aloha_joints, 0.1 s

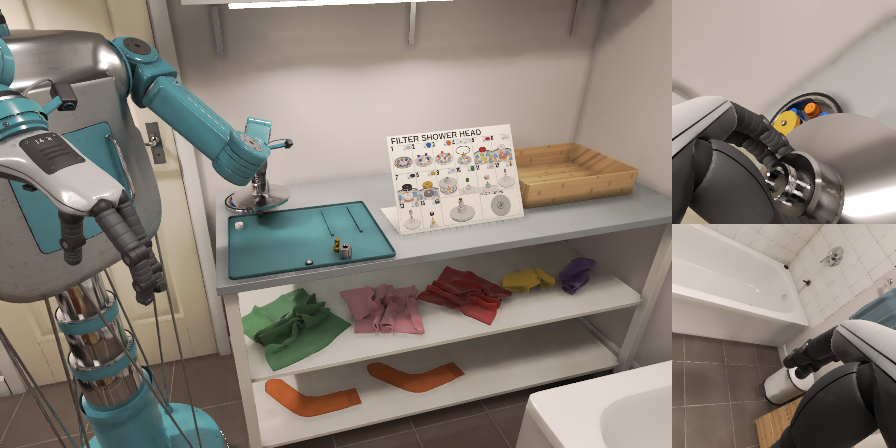R joints 66 32 -34 107 43 -109 39, 524 -216 1229, 0 0 -100, 100 0 0, 96, tips 15 -12 123, 21 106 124, 4 106 125. L joints 58 0 111 117 -64 -56 25, 65 581 935, 0 0 -100, 81 -58 0, 50, tips 14 -12 124, 24 -78 125, 6 -78 125. Torso joints 431. Base. Camera 898 -427 1465, -43 77 -47, 88 48 -3
[1.009, -0.003, 1.945, 2.050, -1.121, -0.973, 0.432, 0.53, 0.014, -0.012, 0.124, 0.024, -0.078, 0.125, 0.006, -0.078, 0.125, 1.159, 0.562, -0.586, 1.859, 0.750, -1.897, 0.688, 1.00, 0.015, -0.012, 0.123, 0.021, 0.106, 0.124, 0.004, 0.106, 0.125, 0.431, 0.000, 0.000, 0.000]

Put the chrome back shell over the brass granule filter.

[1.000, 0.193, 1.974, 1.924, -1.260, -1.010, 0.603, 0.37, 0.016, -0.043, 0.117, 0.022, -0.063, 0.123, 0.007, -0.062, 0.121, 1.159, 0.562, -0.586, 1.860, 0.750, -1.897, 0.688, 1.00, 0.015, -0.012, 0.123, 0.021, 0.106, 0.124, 0.004, 0.106, 0.125, 0.431, 0.000, 0.000, 0.000]
